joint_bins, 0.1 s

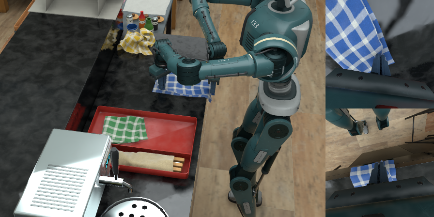R joints 93 -2 -109 114 84 -72 116, 255 65 17, 1 0 -100, 0 100 0, 3. L joints 90 23 -106 89 89 -74 26, 477 74 15, 1 0 -100, 66 75 1, 2. Torso joints 488. Base. Camera 244 1690 1359, 10 -73 -67, -99 -15 1

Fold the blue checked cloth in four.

128 127 128 127 128 128 128 25 128 129 128 128 128 128 127 24 128 128 128 128
